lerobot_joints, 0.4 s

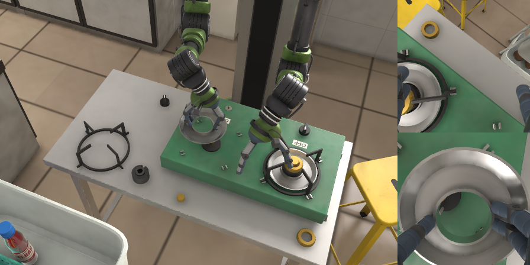R joints -33 29 87 39 -101 110, 524 146 151, 9 3 -100, 41 -91 1, 67, tips 0 -43 145, 12 41 147, -12 40 147. L joints 23 13 118 25 -91 117, 568 410 205, 27 32 -91, 77 -64 0, 126, tips 0 75 145, 12 -74 147, -12 -74 147. Torso joints 647. Base. Camera 1209 673 1211, -48 -38 -79, -63 77 1
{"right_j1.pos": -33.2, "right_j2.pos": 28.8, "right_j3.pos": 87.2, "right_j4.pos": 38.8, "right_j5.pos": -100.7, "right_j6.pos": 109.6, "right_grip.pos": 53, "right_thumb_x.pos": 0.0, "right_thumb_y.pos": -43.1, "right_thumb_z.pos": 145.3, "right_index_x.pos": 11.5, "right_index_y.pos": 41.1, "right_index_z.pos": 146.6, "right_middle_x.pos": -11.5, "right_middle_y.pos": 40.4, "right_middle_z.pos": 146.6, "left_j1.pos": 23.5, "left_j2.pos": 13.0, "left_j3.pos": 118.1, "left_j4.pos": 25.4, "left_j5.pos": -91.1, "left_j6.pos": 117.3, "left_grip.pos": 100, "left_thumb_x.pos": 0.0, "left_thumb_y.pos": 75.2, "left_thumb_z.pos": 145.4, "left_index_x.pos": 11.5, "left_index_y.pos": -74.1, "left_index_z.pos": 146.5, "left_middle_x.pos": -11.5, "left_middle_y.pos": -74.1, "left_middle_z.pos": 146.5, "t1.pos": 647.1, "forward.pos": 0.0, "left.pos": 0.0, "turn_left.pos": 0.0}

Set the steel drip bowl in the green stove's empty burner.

{"right_j1.pos": -36.2, "right_j2.pos": 31.5, "right_j3.pos": 75.7, "right_j4.pos": 38.4, "right_j5.pos": -93.1, "right_j6.pos": 104.0, "right_grip.pos": 41, "right_thumb_x.pos": 0.0, "right_thumb_y.pos": -29.0, "right_thumb_z.pos": 144.2, "right_index_x.pos": 11.5, "right_index_y.pos": 29.3, "right_index_z.pos": 145.6, "right_middle_x.pos": -11.5, "right_middle_y.pos": 28.6, "right_middle_z.pos": 145.6, "left_j1.pos": 23.4, "left_j2.pos": 12.9, "left_j3.pos": 118.2, "left_j4.pos": 25.3, "left_j5.pos": -91.1, "left_j6.pos": 117.4, "left_grip.pos": 100, "left_thumb_x.pos": 0.0, "left_thumb_y.pos": 75.2, "left_thumb_z.pos": 145.4, "left_index_x.pos": 11.5, "left_index_y.pos": -74.1, "left_index_z.pos": 146.5, "left_middle_x.pos": -11.5, "left_middle_y.pos": -74.1, "left_middle_z.pos": 146.5, "t1.pos": 647.1, "forward.pos": 0.1, "left.pos": 0.0, "turn_left.pos": 0.0}
